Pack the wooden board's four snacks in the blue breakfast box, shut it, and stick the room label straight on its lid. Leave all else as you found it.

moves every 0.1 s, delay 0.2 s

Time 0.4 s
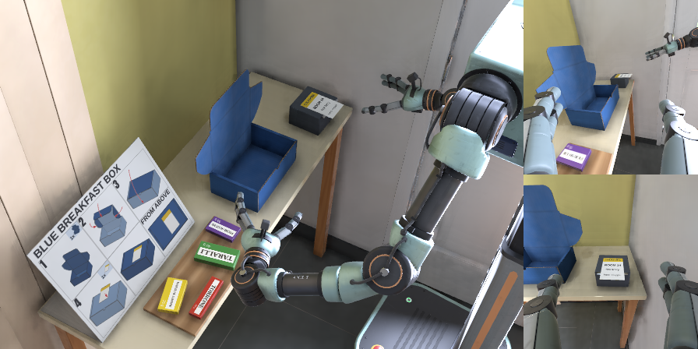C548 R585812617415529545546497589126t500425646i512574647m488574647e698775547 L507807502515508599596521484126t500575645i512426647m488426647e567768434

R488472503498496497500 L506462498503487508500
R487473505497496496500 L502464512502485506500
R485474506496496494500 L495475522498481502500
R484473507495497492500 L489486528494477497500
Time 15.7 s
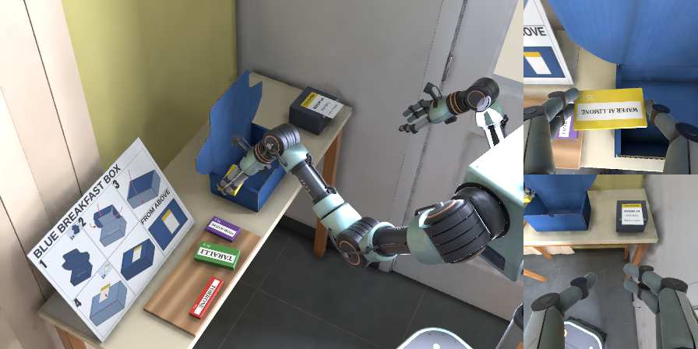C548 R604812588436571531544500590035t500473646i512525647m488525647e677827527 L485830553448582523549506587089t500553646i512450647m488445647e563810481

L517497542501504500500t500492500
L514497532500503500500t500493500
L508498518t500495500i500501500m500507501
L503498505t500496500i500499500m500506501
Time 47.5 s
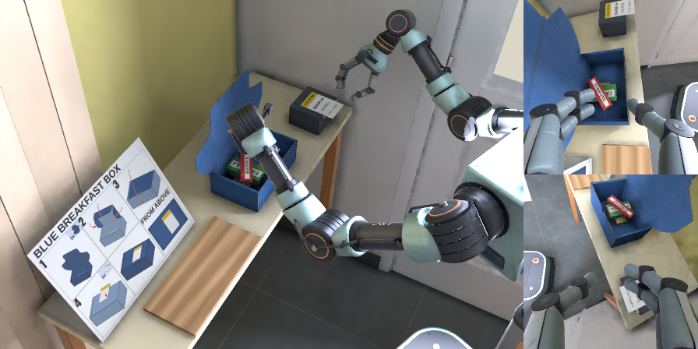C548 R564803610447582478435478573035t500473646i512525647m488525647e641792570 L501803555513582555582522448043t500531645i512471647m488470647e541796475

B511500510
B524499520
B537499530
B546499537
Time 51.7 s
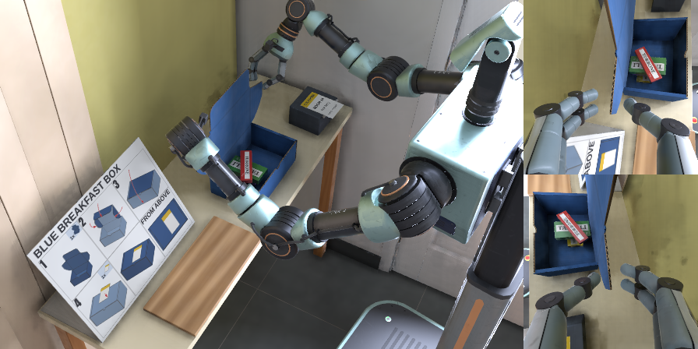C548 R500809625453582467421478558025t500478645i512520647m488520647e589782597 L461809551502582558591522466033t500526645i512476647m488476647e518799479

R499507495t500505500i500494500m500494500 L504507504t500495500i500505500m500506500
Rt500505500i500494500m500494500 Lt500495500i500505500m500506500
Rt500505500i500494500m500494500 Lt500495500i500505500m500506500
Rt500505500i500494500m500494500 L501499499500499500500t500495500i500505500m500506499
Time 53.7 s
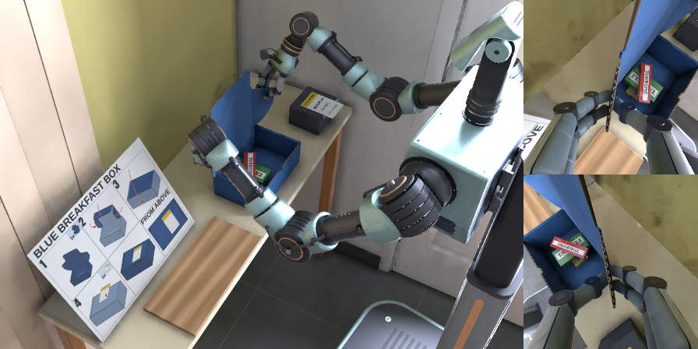C548 R504814617454585473460507591000t500491645i512505646m488507647e591794590 L470814552498585553598492516000t500508645i512494646m488492647e526806481

R501500489490515499500 L509500505505485491500
R501500489490514500500 L509500505505485492500
R501501489491515501500 L509501505506485493500
R501501489492515502500 L510501505506484495500
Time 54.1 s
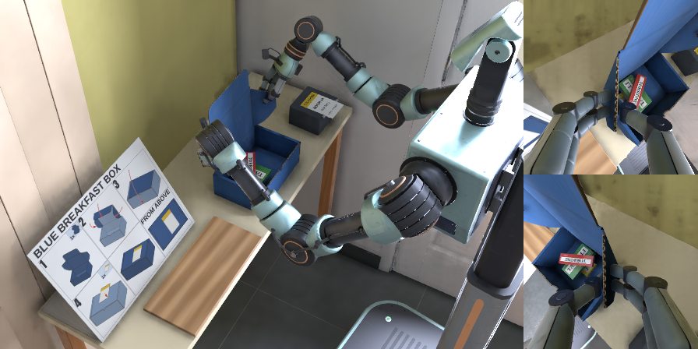C548 R505814613450582473482521596000t500491645i512506646m488506646e593798587 L473814554496582557590479537000t500509645i512493646m488493646e529809481

R502501488493515504500 L510501505507484496500m500511496
R501502488493516505500 L510502505508484497500
R500502488494516505500 L509502506508484498500
R499502488494515506500 L509502506508485498500
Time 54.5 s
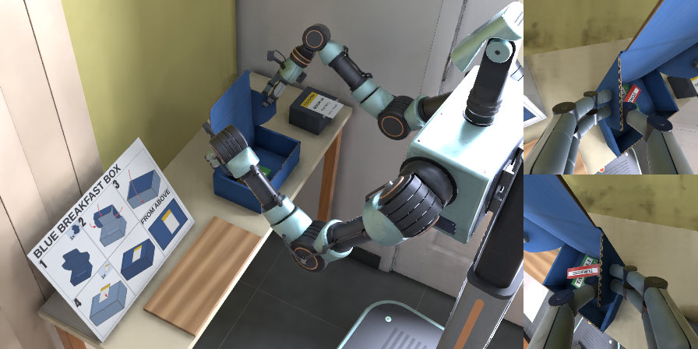C548 R506814609441577477503531595000t500490646i512506646m488506646e597804582 L477814555487577562577469555000t500510646i512494646m488494646e536813480

R501504488495513508500m500491496 L509504505509487500500
R503506487496511510500 L511506503511489503500
R507510487499507514500 L515509500512493507500
R511513486502502516500 L517513498513497510500
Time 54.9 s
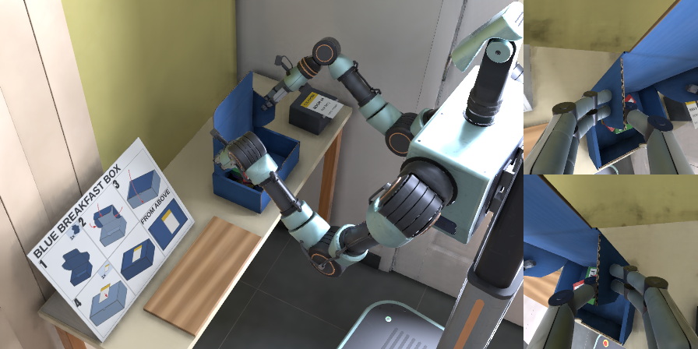C548 R506815606430570487521538590000t500489646i512506646m488507646e602812574 L480815557473570566564462566001t500511646i512493646m488493646e546819480

R513516487503500517500 L517516496513499513500
R512518488504499517500 L515517496512501514500
R510519489506497517500 L513518496511502514500
R509520491507496515500 L512519496509503514500
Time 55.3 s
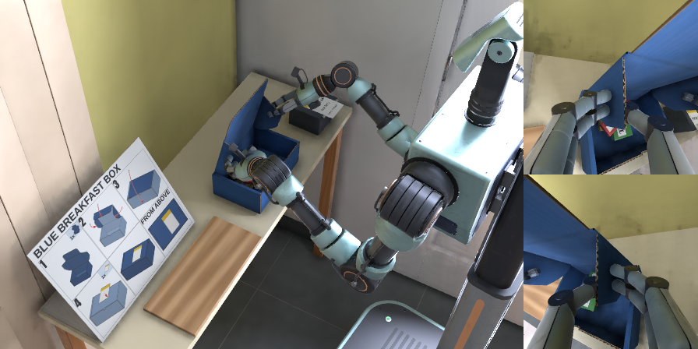C548 R511819602415553495517537591001t500489646i512507646m488508646e615821563 L486819555458553574567463564002t500511646i512493646m488492647e565826474

R509522493508495514500 L510521496507505515500
R509522494510494512500 L509521495505506515500
R508524495511494511500 L508523495503506515500
R507524497511494509500 L506523495502506515500
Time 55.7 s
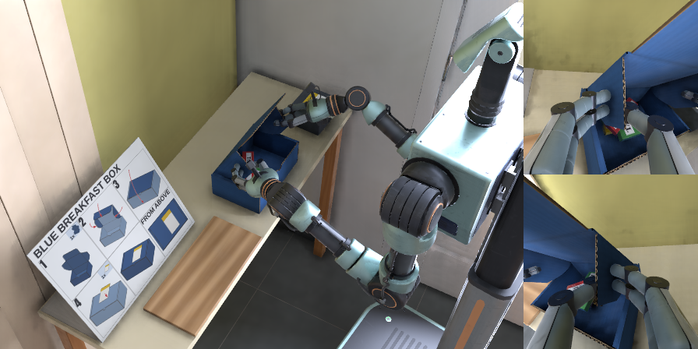C548 R516825600406534498507526596001t500489646i512507646m488509646e630826555 L490826552451534580577474559002t500511646i512492646m488491647e581828464

R504518499507495505500 L503517497501504509500
hold
hold
hold
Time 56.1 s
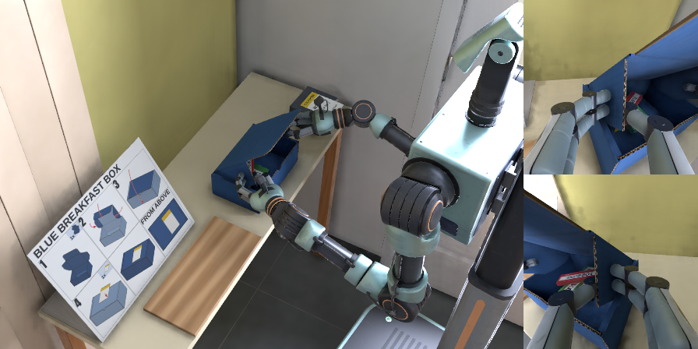C548 R518832599403523497500513599001t500490646i512507646m488508646e638828554 L492832550449523583583486555001t500510646i512492646m488491647e586828456

R499504498t500511495i500492498m500491497 Lt500486493i500507498m500514494
R500503498t500504498i500497499m500497499
R500503498t500499500i500501500m500501500
R500503498t500498500i500502500m500502500
Rt500497500i500503500m500503500
R502500498t500496500i500504500m500504500
R512497493t500488500i500513500m500512500
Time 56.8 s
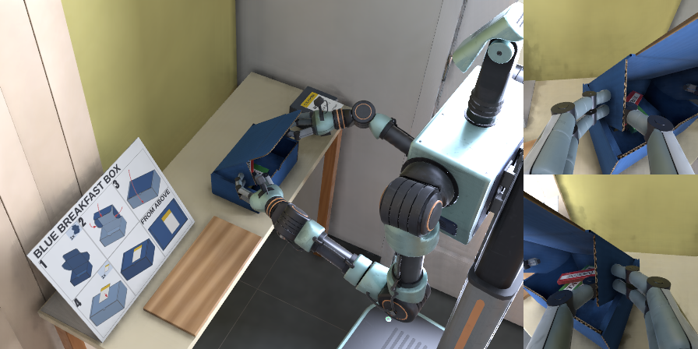C548 R518832599403523496499514599005t500488646i512509646m488510647e638828554 L492832550449523583583486555001t500510645i512492646m488491647e586828456

R522493488i500516500m500516499
R530490485503498501500i500514499m500513499
R532489485506496502500i500505500m500505500
R531490487510493503500m500499500
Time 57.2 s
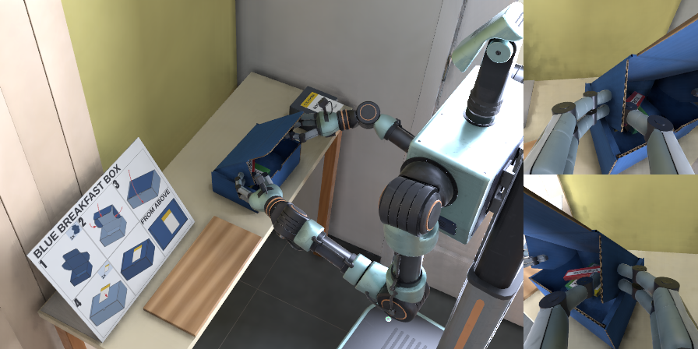C548 R523831596403524496499514599025t500478646i512520647m488520647e643828551 L492832550449523583583486554000t500510645i512493646m488492647e586828456

R528490490513491504500i500498500 Li500505499
R523489492515490505500i500498500
R516486493515490505500
R509483493514490505500
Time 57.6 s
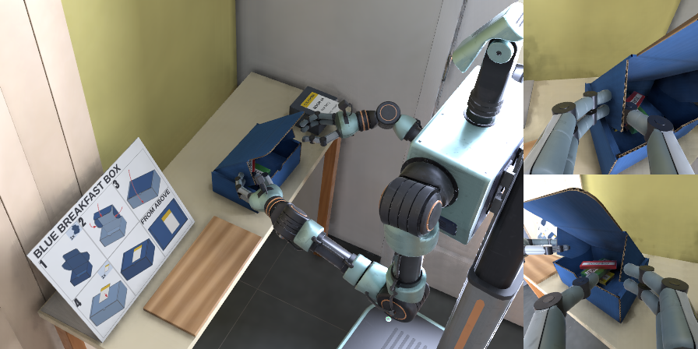C548 R536827590403521490490500599033t500475646i512525646m488525646e657827552 L492832550450523583583486554000t500510645i512493646m488492647e586828456

R504479494514489505500
R500476494515489505500
R498475495515490505500
R496474494515490505500
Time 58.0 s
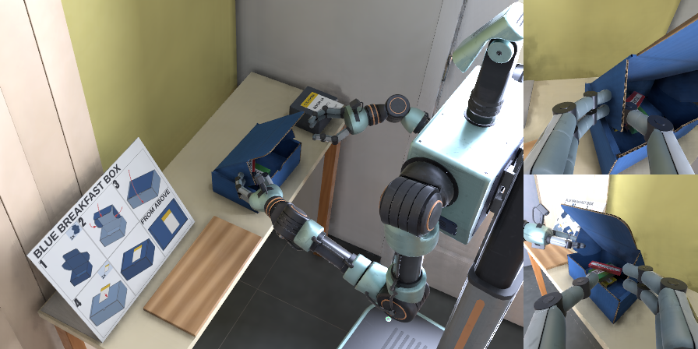C548 R541820587404518479475477594032t500475646i512524646m488524646e663826559 L492832550450523583583486554000t500510645i512493646m488492647e586828456

R496474494515490504500
R495473494515490504500
R495474495515489505500
R494476495514489505500
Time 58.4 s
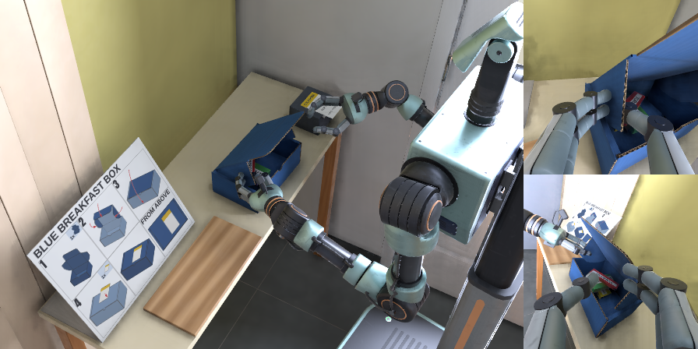C548 R539809585406517469465455582032t500475646i512524646m488524646e658826566 L492832550450523583583486554000t500510645i512493646m488492647e586828456

R493478494515490505500
R490484492515490504500
R487491491515490504500
R484500492513491504500
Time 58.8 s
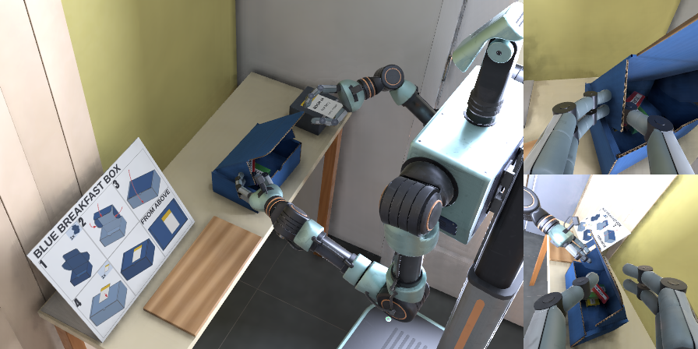C548 R536799583411519459457436564032t500475646i512524646m488524646e649826572 L492832550450523583583486554000t500510645i512493646m488492647e586828456

R484505492511492504500
R491504494506495502500 Lt500486493m500515493
hold
R501500500
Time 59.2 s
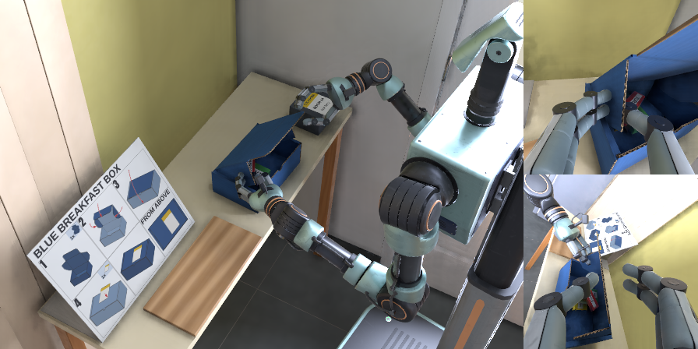C548 R530798579416522451454423544032t500475646i512524646m488524646e636826570 L492832550450523583583486554000t500510645i512493646m488492647e586828456

hold
R500500499501501500500t500505499i500497500m500496500
R499504495501504501500t500506499i500496500
R496509491501506501500i500496500m500496500
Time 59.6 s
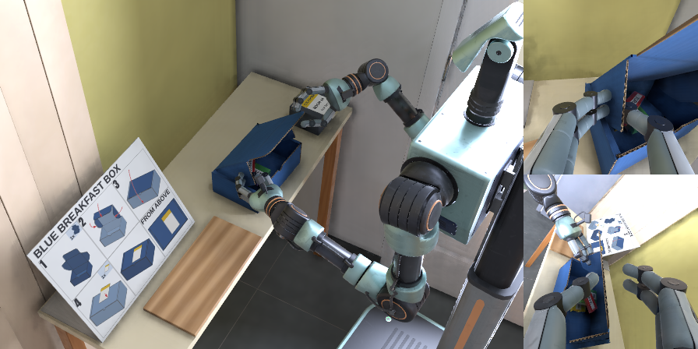C548 R529799579416523450454422542032t500475646i512524646m488524646e635826569 L492832550450523583583486554000t500510645i512493646m488492647e586828456

R489512491500504501500t500505500i500496500m500496500
R483513494t500504500i500496500m500496500
R484512496t500504500i500496500m500496500
R488508497t500504500i500496500m500496500
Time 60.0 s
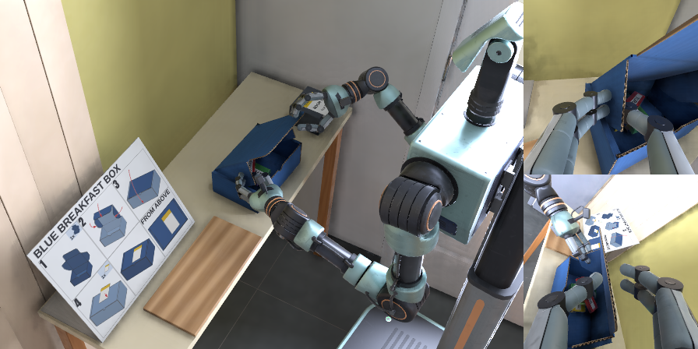C548 R527802576413522455457421544021t500481645i512520646m488520646e633827560 L492832550450523583583486554000t500510645i512493646m488492647e586828456

R494503498t500504500i500496500m500496500
Rt500504500i500496500m500496500
Rt500504500i500496500m500496500
Rt500504500i500496500m500495500
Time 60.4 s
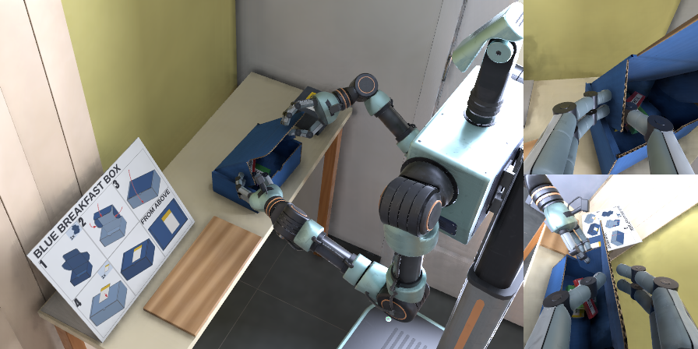C548 R521806575413522455457421544012t500486645i512515646m488515646e629826556 L492832550450523583583486554000t500510645i512493646m488492647e586828456

Rt500504500i500496500m500495500
R501500499501500501500t500499500i500496500m500495500
R503503498506499505500i500496500m500495500
R505506497510498509500i500495500m500499500
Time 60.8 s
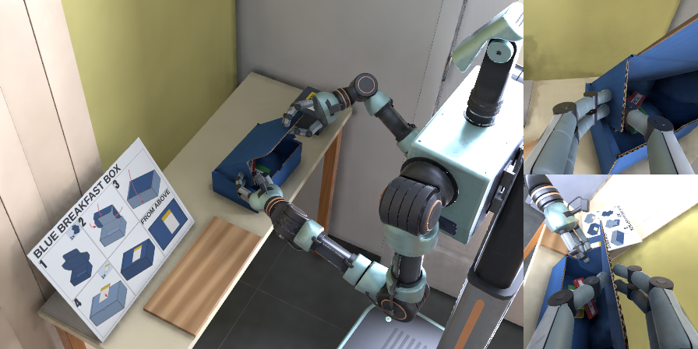C548 R521806575413522455457421544003t500490645i512511646m488510646e629826556 L492832550450523583583486554000t500510645i512493646m488492647e586828456

R506508497513497511500t500501500i500498500m500499500
R505509497514497512500t500507498i500496498m500495498 L501500500500501500500i500504499
R504510497514497512500t500512495i500492496m500491496
R504511497514497512500t500515493i500487494m500488494
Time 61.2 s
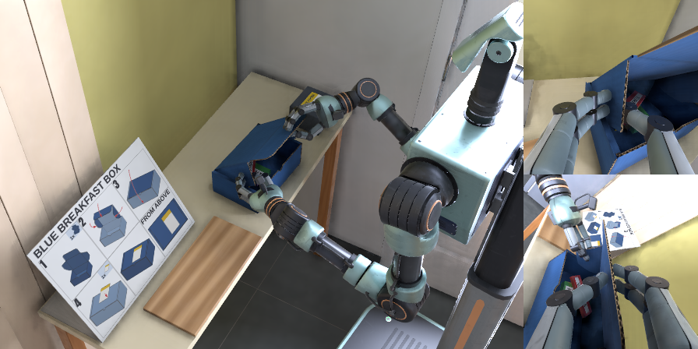C548 R523808574412518455466412532002t500489645i512508647m488508647e632827555 L492833550450524583583486554000t500510645i512493646m488492647e586828456

R504512498514498511500t500513493m500488494
R503512499513499510500i500485494
R502509499508500506500t500512494i500485493m500488495
R501505500503500502500
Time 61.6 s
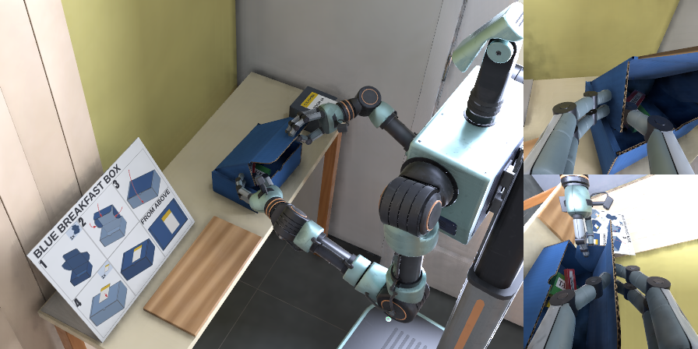C548 R524812573411511455482402512000t500493644i512509647m488506646e636828553 L492833550450524583583486554000t500510645i512493646m488492647e586828456

hold
hold
L501498499t500489495i500503499m500511495
L502498499t500496499i500501500m500504499
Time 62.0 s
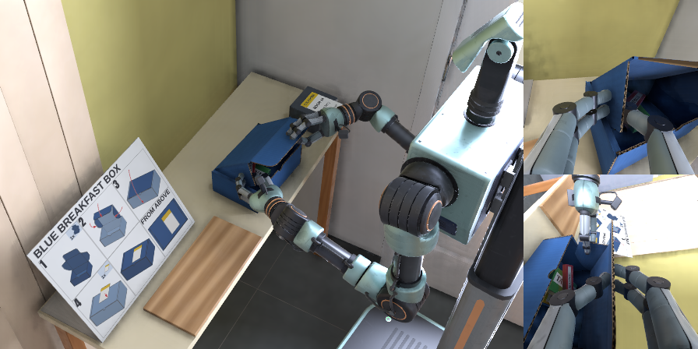C548 R524814573411509455488401505000t500493644i512509647m488507646e638828552 L492833551450523583583486554000t500510645i512493646m488492647e586828456

Lt500501500i500499500m500499500
L502498499t500502500i500498500m500498500
L502498499t500503499i500497499m500497499
L504499498t500504499i500496499m500496499
L512496492t500512499i500488500m500488499
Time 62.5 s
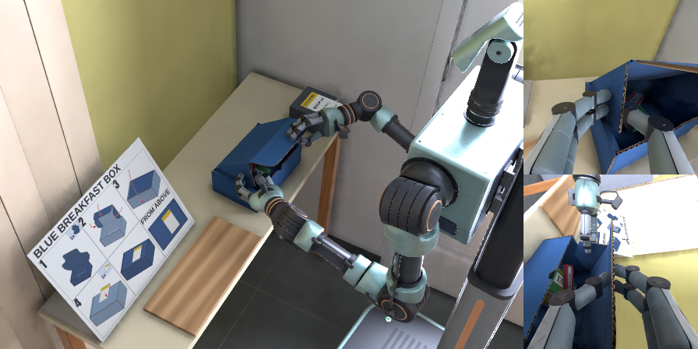C548 R524814573411509455487401505000t500493644i512509647m488506646e638828552 L492833550450523583583486554004t500512646i512492647m488490648e586828456

L520492484499501499500t500519500i500480501m500481500
L517484475498503497500t500524500i500474501m500476500
L506476470497505495500t500524500i500474500m500475500
L493474473495507492500
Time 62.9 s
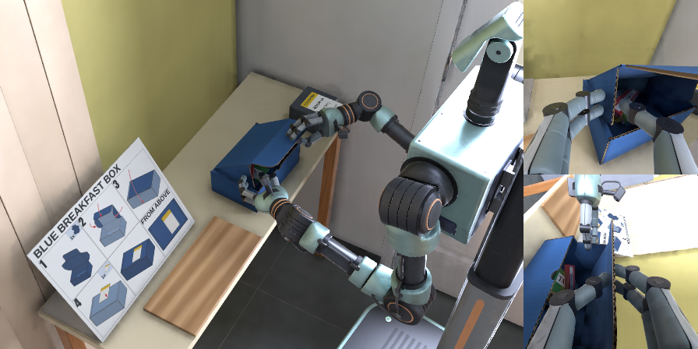C548 R524814573411509455487401505000t500492644i512509647m488506646e638828552 L497831547451524584583486553026t500523645i512481646m488480647e590827453

L482475479494509490500
L475478492494510488500t500503500
L472483508493510487500i500498500
L469485521492511487500
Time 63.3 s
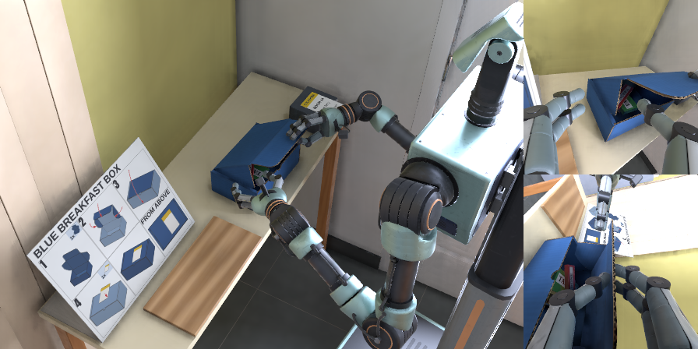C548 R524814573411510455487401505000t500492645i512509647m488505646e638828552 L495821536463535586587480546072t500546645i512457646m488456647e570824432

L468487530491511487500
L470490534492511487500
L472492537492512487500
L479496540492511487500
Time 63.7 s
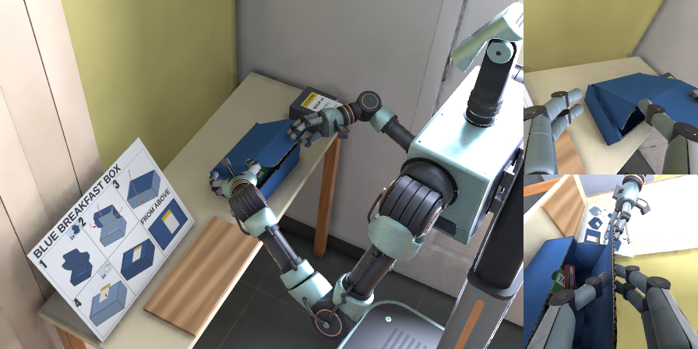C548 R524814573411510455487401505000t500492645i512509647m488505646e638828552 L482815543484550585588467535075t500547645i512455646m488455647e543820444

L489502547492511487500
L501510550493509489500
L510515551494508491500
L516519549495506493500
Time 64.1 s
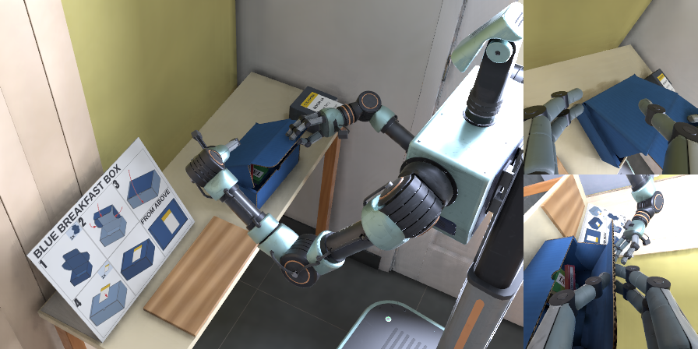C548 R524814573411510455487401505000t500492645i512509647m488505646e638828552 L473815561510560580585453524075t500547645i512455646m488455647e528811473

L518520549495506493500
L518520544495506494500
L518521539496505494500
R501500500503500502500 L518522527497503495500
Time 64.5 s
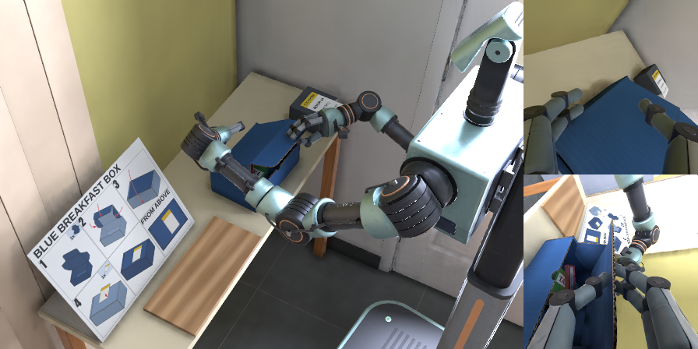C548 R524814573411510455487401505000t500492645i512509647m488505646e638828552 L479823582527563573581444519075t500547645i512455646m488455647e527800493

R500503500509500505500 L516522508498501498500
R499506500513500508500 L513518496
R498506500515501509500
R497507501515502508500i500484493m500491495 L503502497
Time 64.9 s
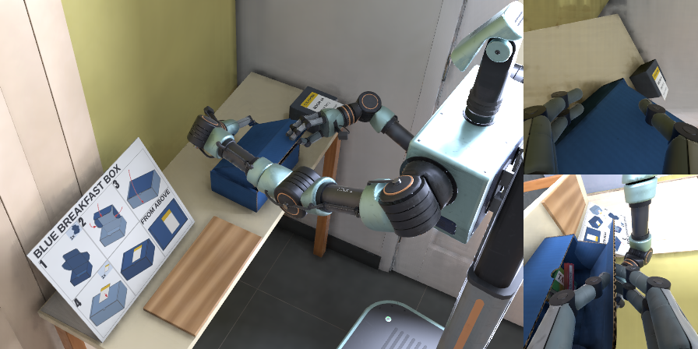C548 R524815573411509456490400499000t500492645i512509647m488505646e638828552 L487832594536564568577439517075t500547645i512455646m488455647e526792502

R495508501516503507500
R493508502516504506500
R492507503516505505500 Lm500503500
R492507503516505505500 Lm500504500
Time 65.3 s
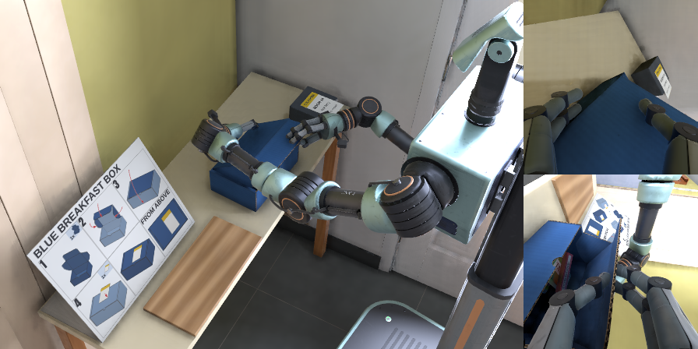C548 R524818573409507459502402478000t500492645i512510647m488505646e639828550 L488834594534564568579440517076t500547645i512455646m488452646e528794502

R493507503516505506500
R493507503515506507500t500514493i500486495
R493507503514507507500 Lm500504500
R494506502512506506500
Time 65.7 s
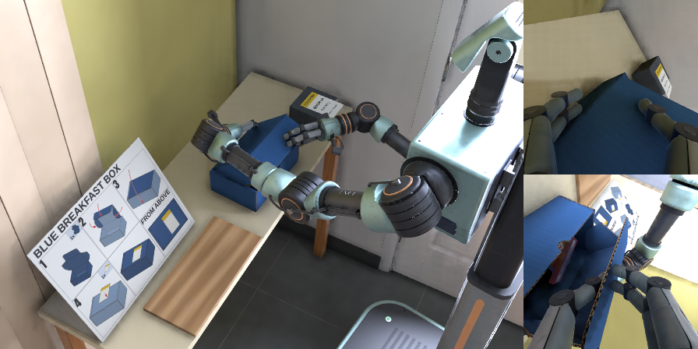C548 R521821575406508466508410456000t500491645i512508646m488506646e638828546 L488834594535564568578440517076t500547645i512455646m488453646e528795502

hold
Rt500516492i500488495m500489496 Lm500504501
hold
hold
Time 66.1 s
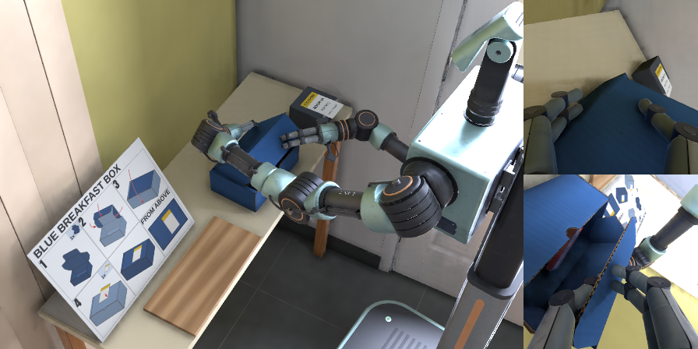C548 R519822576404504473513419443000t500490646i512508646m488506646e638827542 L488834593535564568578440517075t500547645i512455646m488454646e528795502

R497501502498500494500t500509496i500493498m500494498
R495502504495499489500t500501500i500499500m500499500 Lm500504500
R496504504492499485500t500499500i500501500m500501500
R498506502491500483500t500497500i500503500m500501500
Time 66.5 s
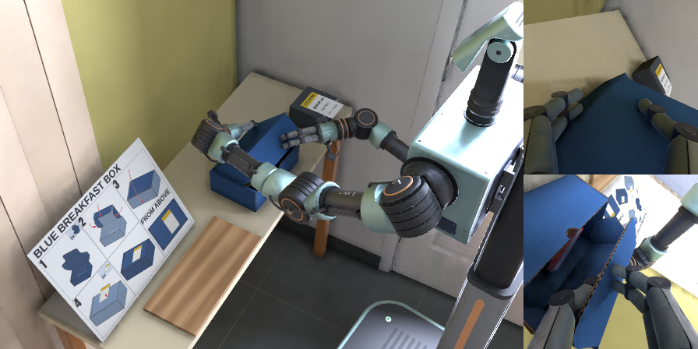C548 R519822576404507472510417445001t500490646i512509646m488508646e637827543 L488834593534564568578440517075t500547645i512455646m488454647e528795502

R499507502490500482500t500497499i500504500m500499499
R498508501490501482500t500494499i500507500m500501499 Lm500505500
R497508502490501482500t500486499i500515500m500507498
R497507502490501481500t500480498i500517500m500510497
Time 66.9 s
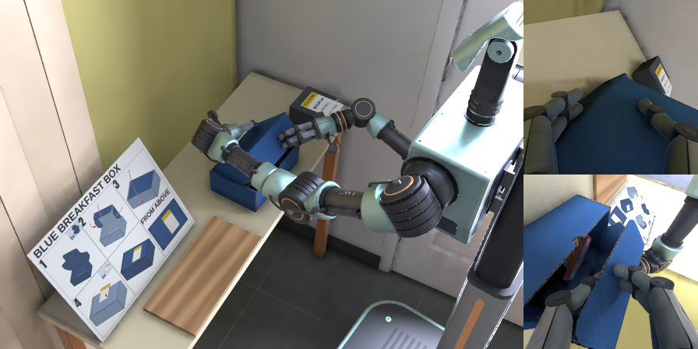C548 R519824577408523469492410456014t500485646i512512646m488520648e634827547 L488834593534564568578440517075t500547645i512455646m488454647e528795502

R497507502490501481500t500481498m500508497 L502502498500500499500
R498506501490501482500t500492499m500505498 L503502498500501499500m500505499
R499505500490500482500t500501500 L503502497500502500500
R500505500490500482500m500499500 L504502497501502501500
